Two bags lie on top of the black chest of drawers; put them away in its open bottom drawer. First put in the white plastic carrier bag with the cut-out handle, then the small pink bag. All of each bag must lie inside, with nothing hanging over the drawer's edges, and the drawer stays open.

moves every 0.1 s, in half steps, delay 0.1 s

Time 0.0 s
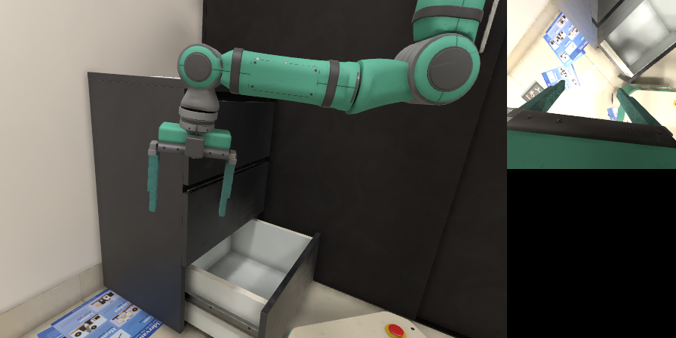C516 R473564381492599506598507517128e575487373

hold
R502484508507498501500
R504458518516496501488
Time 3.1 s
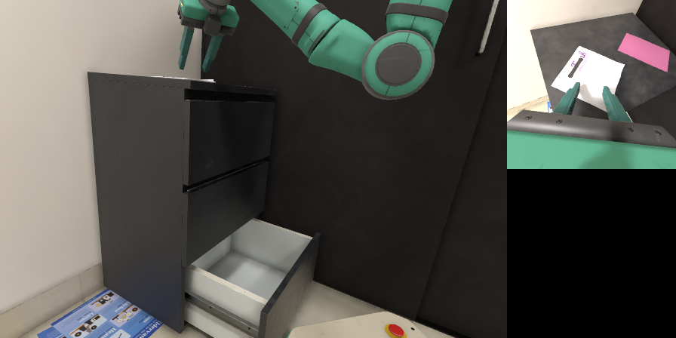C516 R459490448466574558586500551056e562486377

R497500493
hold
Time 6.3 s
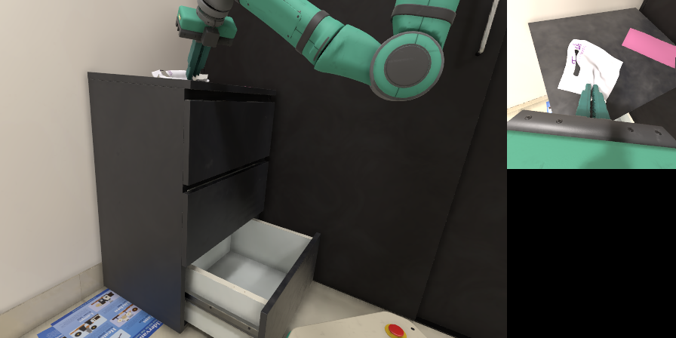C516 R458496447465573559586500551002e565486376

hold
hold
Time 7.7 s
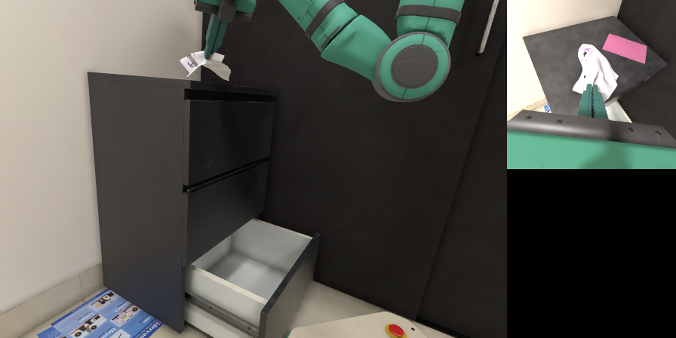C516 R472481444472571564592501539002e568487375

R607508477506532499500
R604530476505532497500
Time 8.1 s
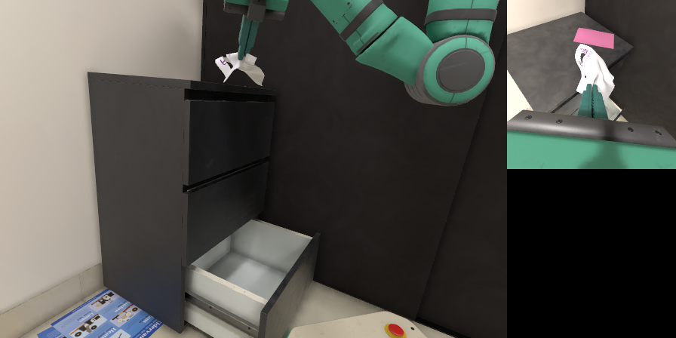C516 R495482439487568572598500518002e585486374

R574580488498524496500
R560590491495520498500
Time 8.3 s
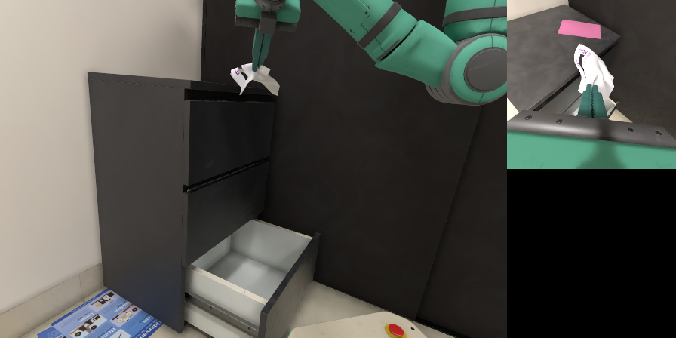C516 R504489436495568573600499508002e594485372

R546598493493516499500
R534602497490510498500
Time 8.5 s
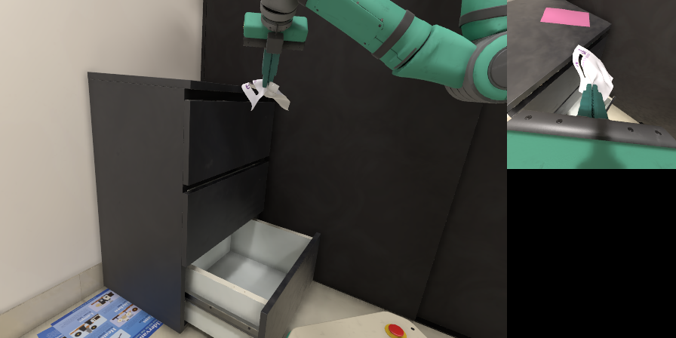C516 R511499435501569573600498500002e601483371

R524604499488506499500
R516606501487504500500
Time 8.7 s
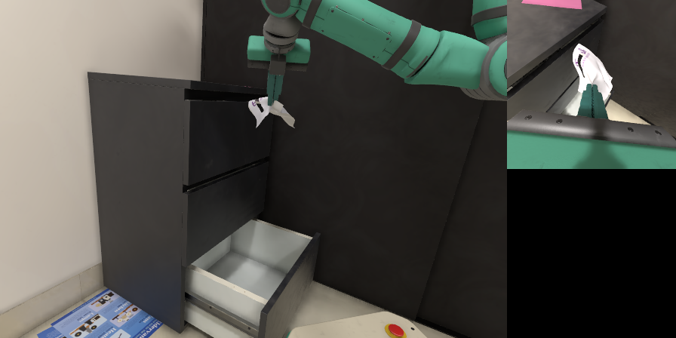C516 R515510435505571571600497496002e605482370

R510606502485502501500e513496500
R504606500485498501500
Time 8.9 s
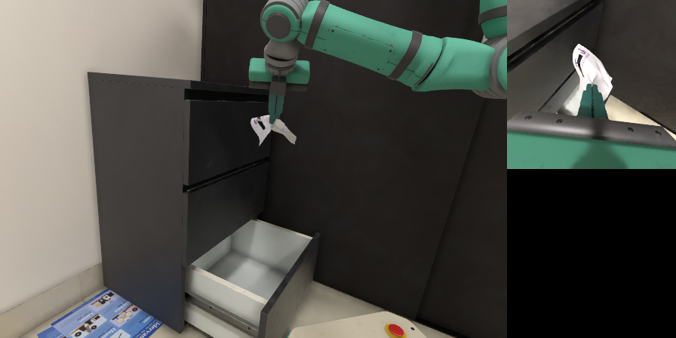C516 R517522435506574567600497494002e607482369

R501606502483498502500
R500608504483498502500
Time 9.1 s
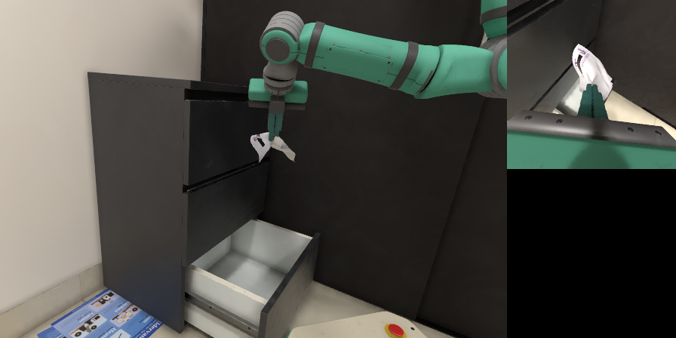C516 R518534436506577563600496494002e608481369

R499608503481496502500
R496606502481496502500
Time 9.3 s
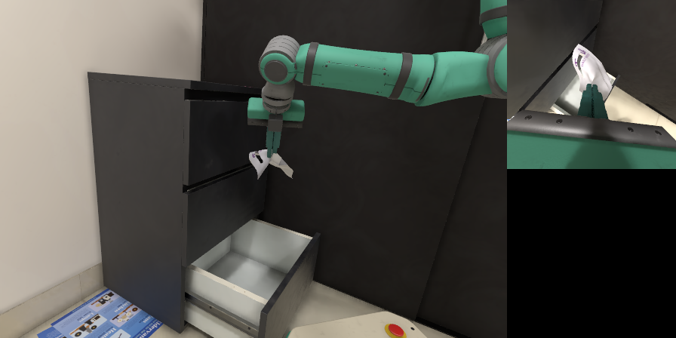C516 R518546436506581558600496495002e607482369

R496606502479496501500
R496606502477496502500
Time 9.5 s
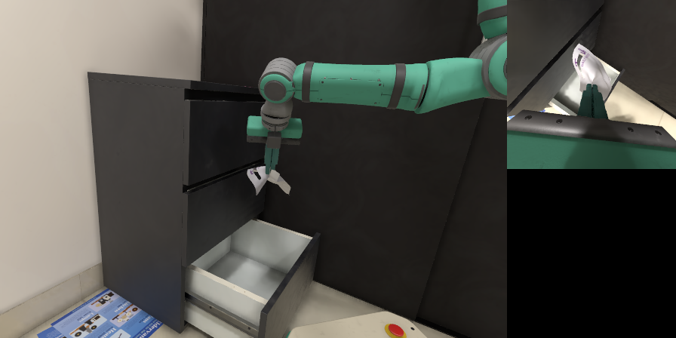C516 R518558436505585552600496497002e605482369

R498606501475496503500
R497606499475496503500
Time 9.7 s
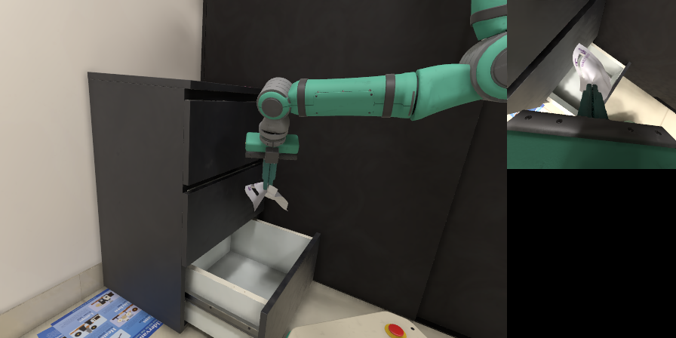C516 R517570437504589545600496498002e602483369

R499606498475496503500
R501604497477498502500
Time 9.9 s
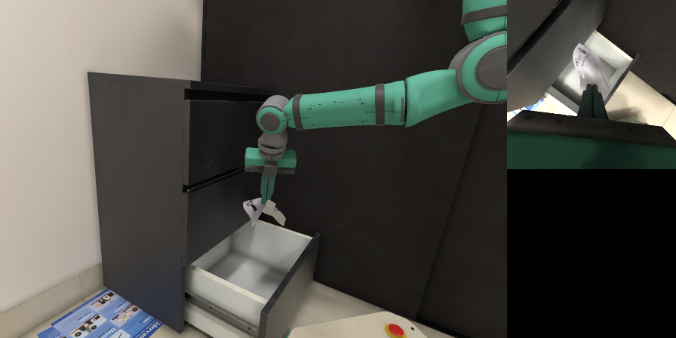C516 R517582437503593536600497500002e597484370

R502602495479498503500
R501604497481498502500
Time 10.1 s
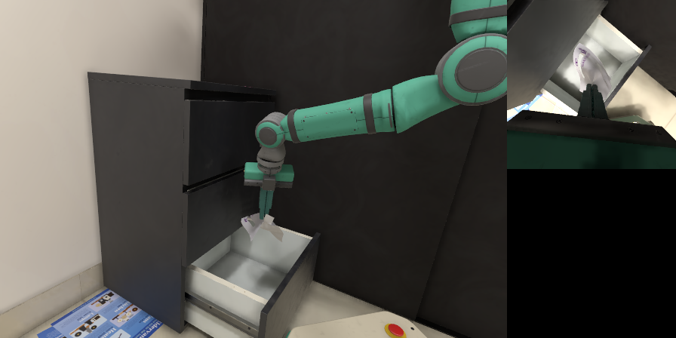C516 R517594437502596527600498501002e592485372

R500604500483498502500
R498604501486500502500
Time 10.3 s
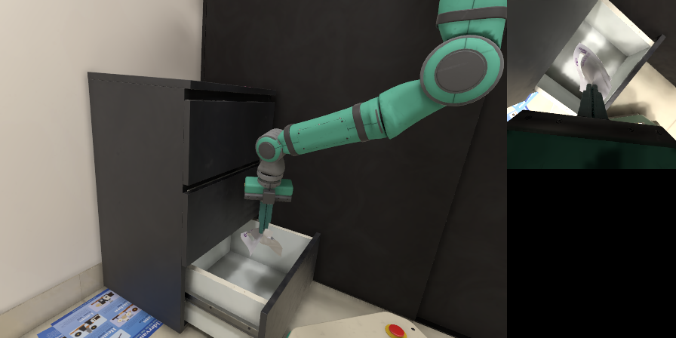C516 R518606436501598520600499502002e585486374

R500600500489500501500
R501588497494500501500
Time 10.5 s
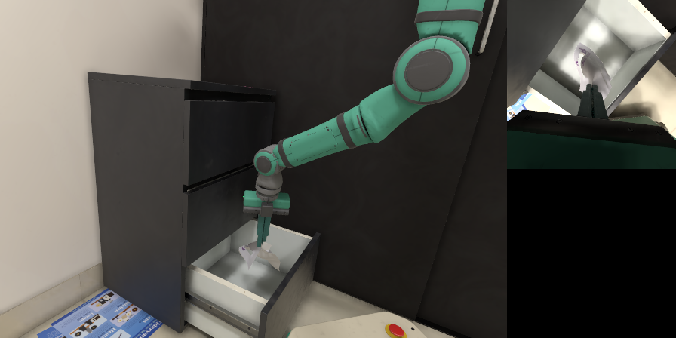C516 R517617436500599514600500502002e575487377

R503576496
R505562497497502499500
